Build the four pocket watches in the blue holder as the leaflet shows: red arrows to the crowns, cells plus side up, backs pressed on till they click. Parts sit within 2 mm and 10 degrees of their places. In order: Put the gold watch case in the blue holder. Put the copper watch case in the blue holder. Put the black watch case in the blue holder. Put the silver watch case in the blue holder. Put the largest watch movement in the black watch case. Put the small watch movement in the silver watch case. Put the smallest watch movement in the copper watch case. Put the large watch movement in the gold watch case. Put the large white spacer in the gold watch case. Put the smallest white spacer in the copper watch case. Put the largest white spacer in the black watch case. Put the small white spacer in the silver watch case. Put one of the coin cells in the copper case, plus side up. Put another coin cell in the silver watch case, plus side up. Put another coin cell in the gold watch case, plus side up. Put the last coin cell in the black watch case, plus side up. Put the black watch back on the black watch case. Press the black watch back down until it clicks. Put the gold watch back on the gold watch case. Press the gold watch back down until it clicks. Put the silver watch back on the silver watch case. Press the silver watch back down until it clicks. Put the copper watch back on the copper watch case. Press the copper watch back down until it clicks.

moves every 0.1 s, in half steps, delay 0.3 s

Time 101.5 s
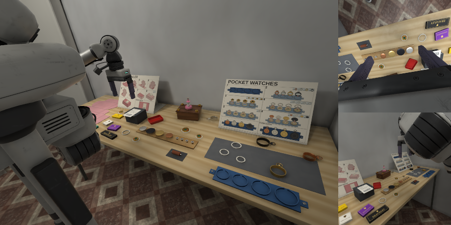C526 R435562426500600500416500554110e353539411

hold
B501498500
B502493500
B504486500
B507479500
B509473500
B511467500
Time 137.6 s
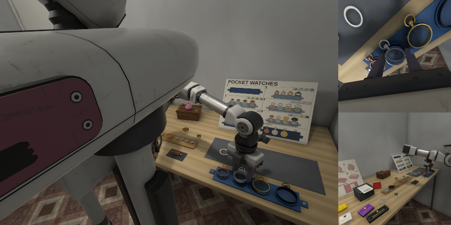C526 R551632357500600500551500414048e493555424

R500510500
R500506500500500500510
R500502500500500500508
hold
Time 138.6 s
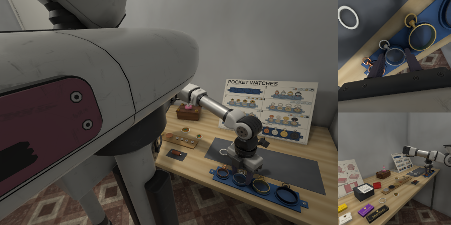C526 R551635357500600500551500414056e494557424

hold
R500488500
R499474503
R494458517500502500500
R484452536500506500500
R470462569499514498500
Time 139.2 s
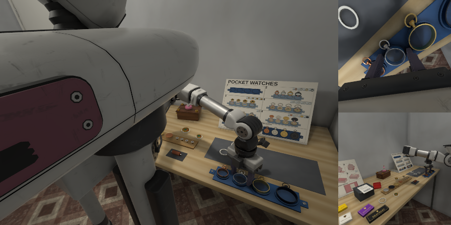C526 R551634357500600500551500414056e493556424

R459478595500522500500
R450492611500528500500
R449498615500532500500e373516509
R449500620500534500500e379522501
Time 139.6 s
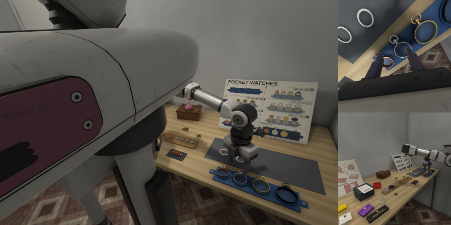C526 R547625368500600500545500411056e476553427

R449500620500536500500e388520493
R449500620502536499500e399516487
R448500618503536501500
R448500618501536502500
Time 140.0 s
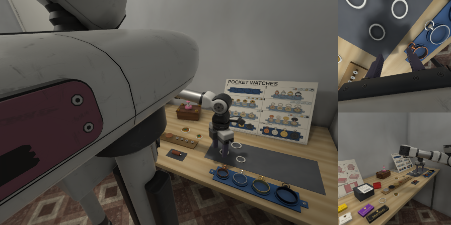C526 R536625392500600499523499403056e451556428

R449502620500536500500
R447502620502536499500
R446500619502536499500
R448500618501536502500
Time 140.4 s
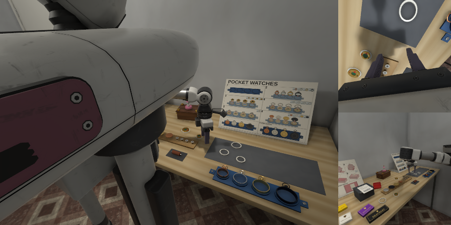C526 R525624417500600499498499400056e434559424

R450506617501536502500
R457520602502530499500
R466532579502522499500
R481536546502514499500
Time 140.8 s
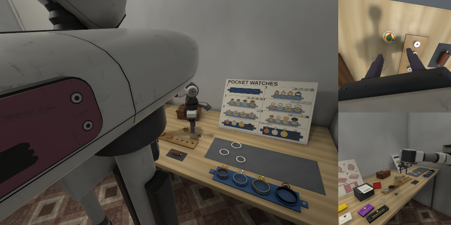C526 R514625441500600499473499404056e426562421

R493534520
R500520504
R500508500501500502500
hold
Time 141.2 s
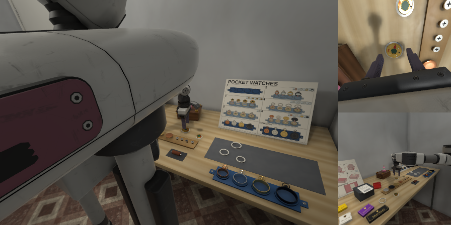C526 R507631456501600500459500409056e424566421

hold
hold
R500506500
R498512501
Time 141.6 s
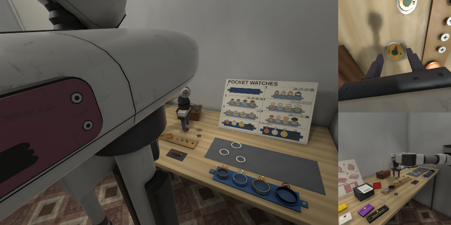C526 R507633456500600500459500409056e425567421

R498518501
R500518500
R500514500
R500510500500500500484
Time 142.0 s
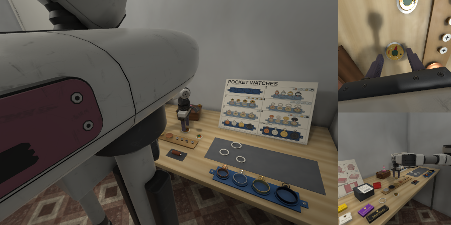C526 R507635456500600500459500409056e425568421

hold
hold
hold
hold
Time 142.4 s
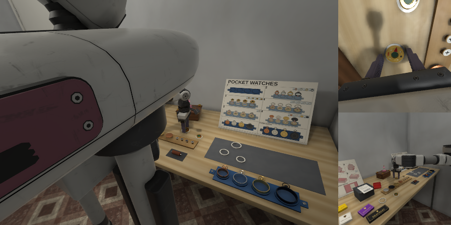C526 R507637456500600500459500409056e425569421

hold
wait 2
R500486500
R501470497
R505448490500496500500
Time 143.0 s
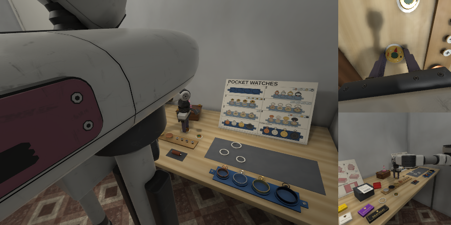C526 R507637456500600500459500409044e425569421

R514434475500492500500e499476498
R533440447500482500500e511472502
R553460414500470500500e524474508
R567480394500460500500e535478513
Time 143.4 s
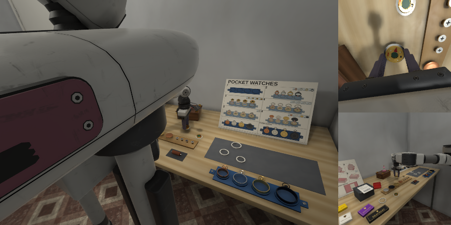C526 R508628454500600500462500408044e425564421

R570492386497452499500
R570498386497446499500
R569500384500444500500
R571500383500444500500
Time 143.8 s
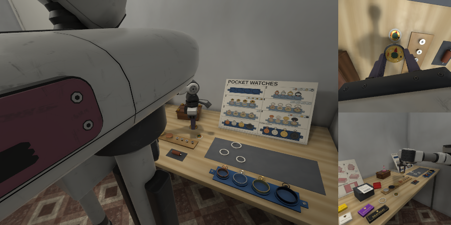C526 R521622433500600500487500401044e432560423

R572500385500444500500
R570500386497442499500
R570500386499442498500
R569500384500444500500
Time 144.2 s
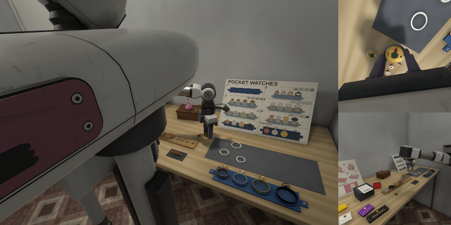C526 R536622409500600501527501404044e448555427

R570500386500444500500
R570500386500444500500
R570500386499442498500
R572500385499442498500
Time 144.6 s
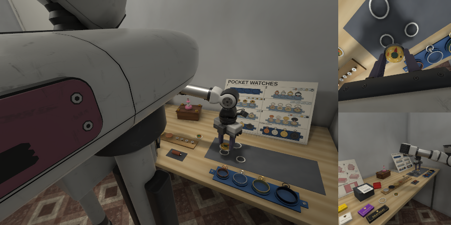C526 R551622385500600501563501422044e472551427

R570500386497444499500
R570498386500448500500
R569500388500450500500e616500435
R564510397500460500500
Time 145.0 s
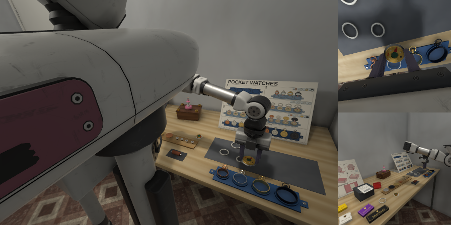C526 R566622361500600500588500453044e499547419

R553520414499470498500
R533526447499482498500
R514528475
R504520494
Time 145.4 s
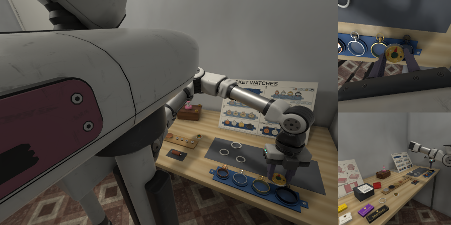C526 R579624340499600500598501481044e521548406

R502508499
hold
hold
hold
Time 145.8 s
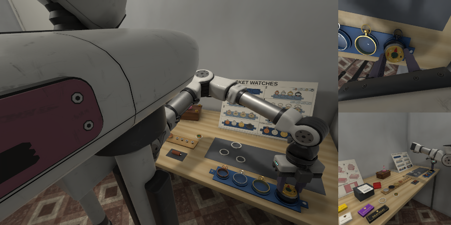C526 R581628337500600500599500484044e524550403

R500506500500498500500
R498510501
R498514501
R501516502
R500516500
R500512500
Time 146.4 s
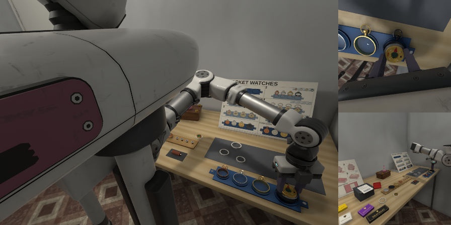C526 R581630337500600500599500485044e524551404

R500508500
R500506500500500500510
R500502500500500500505
hold
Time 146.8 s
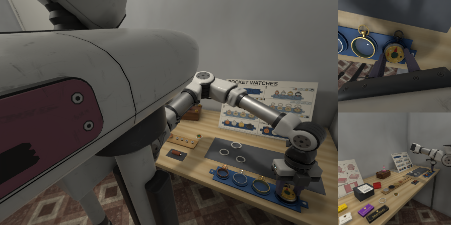C526 R581633337500600500599500485044e525552404

hold
R500500500
hold
hold
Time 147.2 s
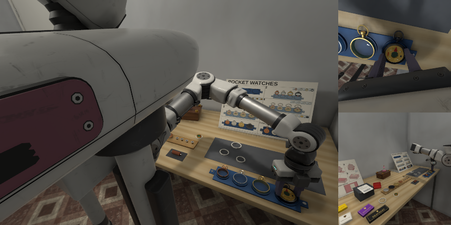C526 R581633337500600500599500485054e525552404

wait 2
R500486500
R497472503
R482462520
R464464539500500500496
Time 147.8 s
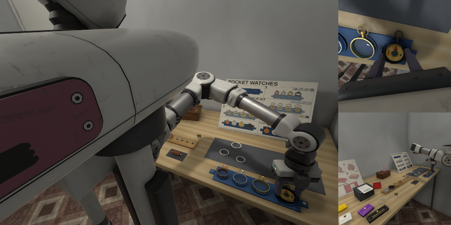C526 R581633337500600500599500485049e524552404

R439474564
R420488582
R409496592
R405500594e373494559
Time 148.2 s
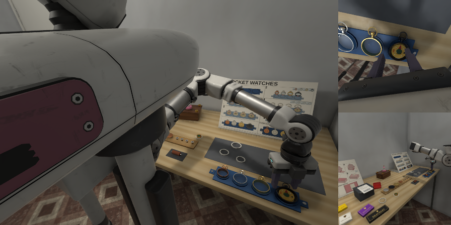C526 R576626342500600500599500485049e515547410

R403500594e363498552
R402500592
R401500589
R398502588
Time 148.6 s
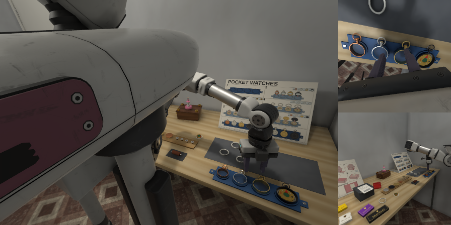C526 R557625361501600500599499485045e488545422

R398502586
R394502583
R394502581e339508471
R391502580e344514456
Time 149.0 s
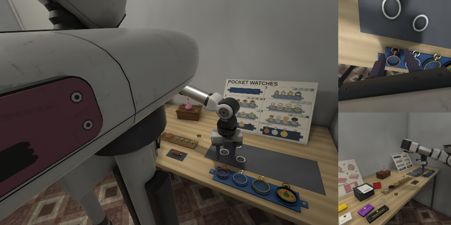C526 R536625380500600500599500485045e457544425

R390504578
R390502576
R386502573
R386502573
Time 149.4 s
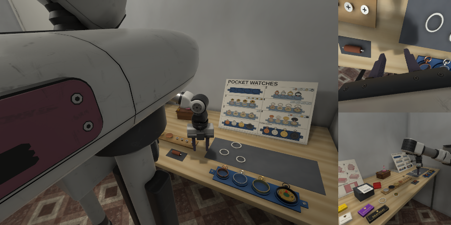C526 R513626397500600500599500485045e424546416

R386502571
R386500571
R385500569e427520414
R384500567e440520420
